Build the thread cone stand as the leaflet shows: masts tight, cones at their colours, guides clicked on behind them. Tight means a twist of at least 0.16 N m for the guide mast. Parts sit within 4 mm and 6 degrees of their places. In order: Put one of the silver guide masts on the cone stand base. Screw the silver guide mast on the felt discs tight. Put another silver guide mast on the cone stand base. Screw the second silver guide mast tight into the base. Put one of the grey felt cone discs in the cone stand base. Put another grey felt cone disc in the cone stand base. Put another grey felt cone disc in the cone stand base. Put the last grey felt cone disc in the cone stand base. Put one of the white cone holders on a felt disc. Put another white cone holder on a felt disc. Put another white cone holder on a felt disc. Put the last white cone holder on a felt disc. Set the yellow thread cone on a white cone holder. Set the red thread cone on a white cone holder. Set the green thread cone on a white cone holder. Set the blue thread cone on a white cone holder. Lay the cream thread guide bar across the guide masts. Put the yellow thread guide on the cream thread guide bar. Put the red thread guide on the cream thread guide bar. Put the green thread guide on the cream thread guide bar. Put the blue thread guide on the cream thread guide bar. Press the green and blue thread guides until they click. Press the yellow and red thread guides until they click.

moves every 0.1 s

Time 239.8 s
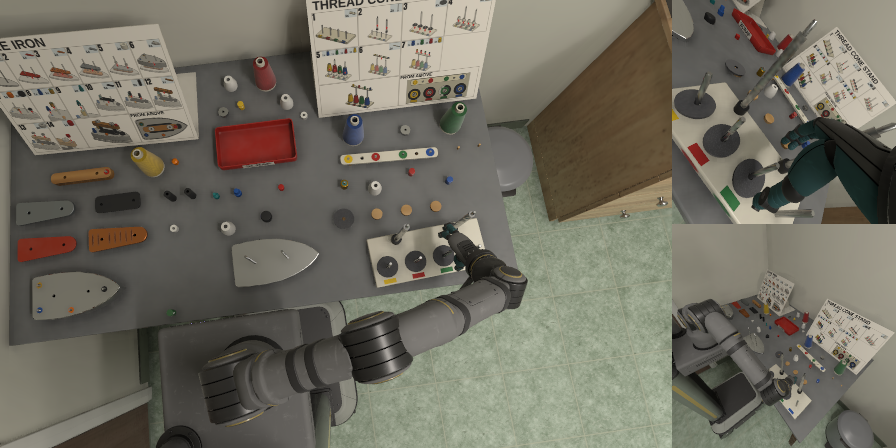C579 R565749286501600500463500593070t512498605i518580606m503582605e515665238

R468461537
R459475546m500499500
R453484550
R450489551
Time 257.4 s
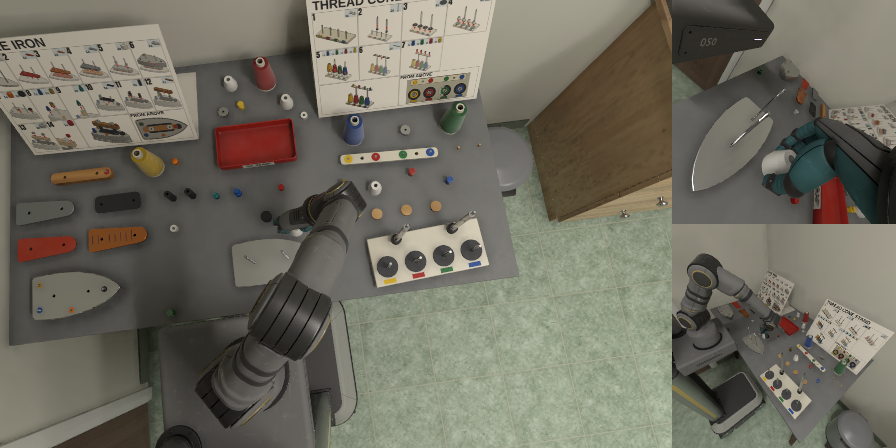C579 R481745295499600500400499498027t513518604i518558606m503558605e488642248

R571499479499516499500
R570499478499518499500
R570499476500519500500
R569500475500520500500
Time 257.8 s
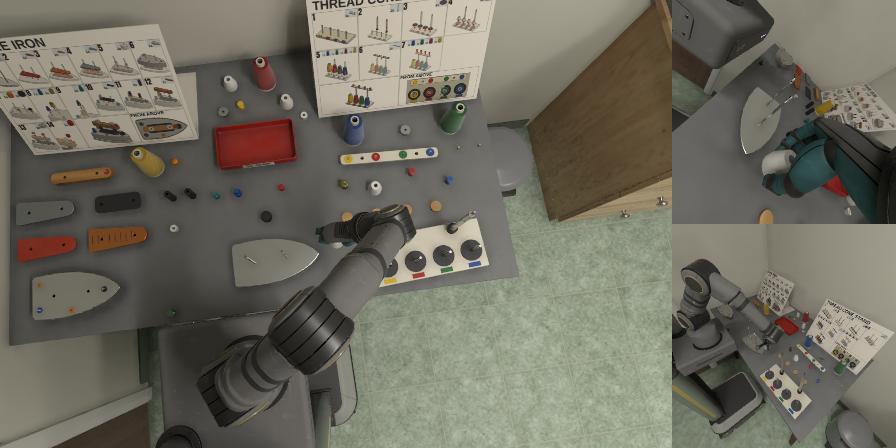C579 R504745288500600500401500516027t513518604i518558606m503558605e494644244

R567499475500521500500
R564500475499522500500
R556502478499520499500e517511492
R543506482499516499500e515512495
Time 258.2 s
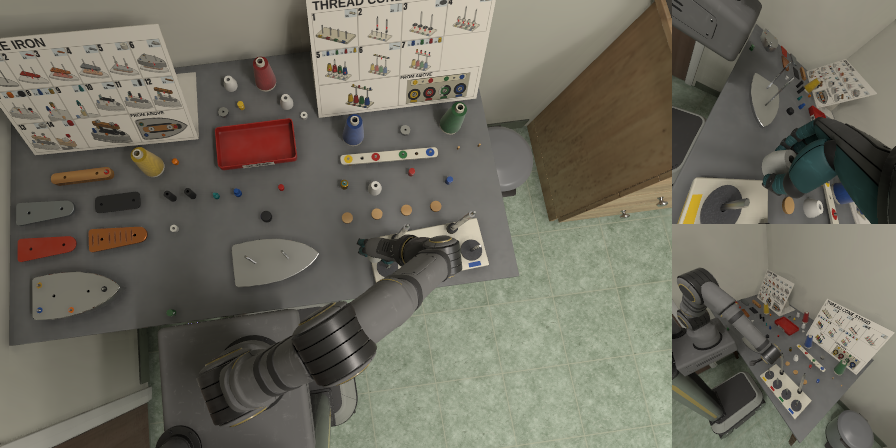C579 R524745280499600500408499539027t513518604i518558606m503558605e501648240

R529508488500510499500e511510498
R515506493
hold
R501501500500501500500
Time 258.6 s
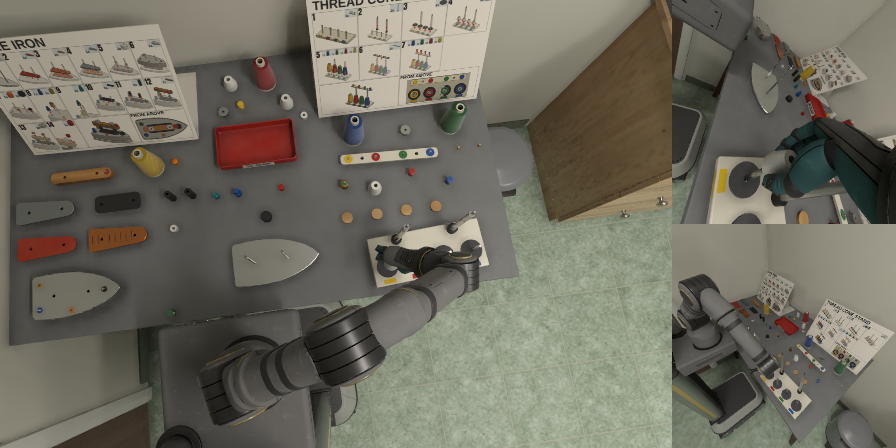C579 R532747277500600500412500547027t513518604i518558606m503558605e504650239

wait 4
R499500500
R499501500
R499503499
R499505500t500517496m501494498
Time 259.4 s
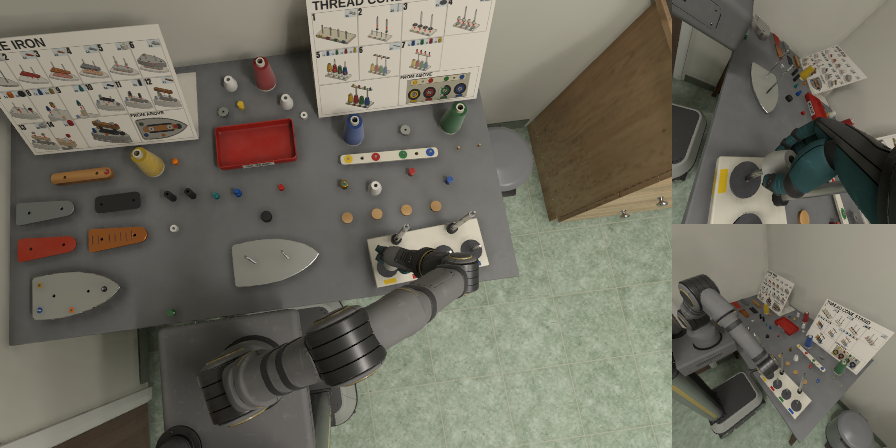C579 R532748277500600500412500547027t513518604i518558606m503558605e504650239

R499507500
R500507501
R500506501
hold
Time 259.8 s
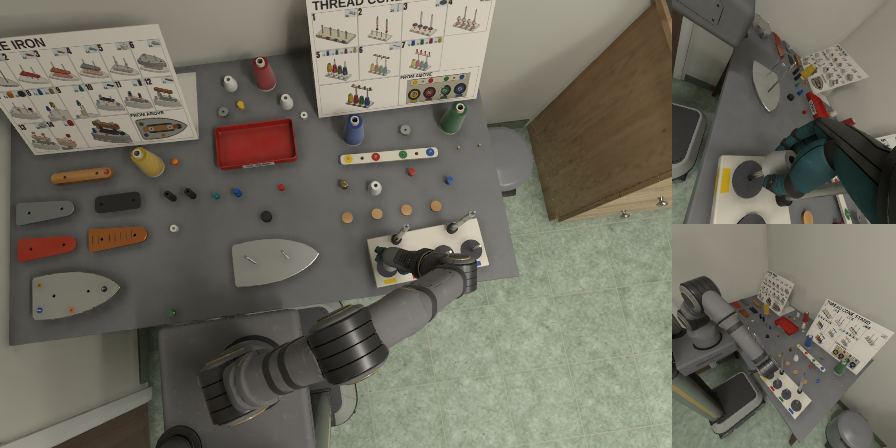C579 R532750277499600500412500547027t512518604i518558606m503558605e505652240

hold
hold
R499506500
R499514500
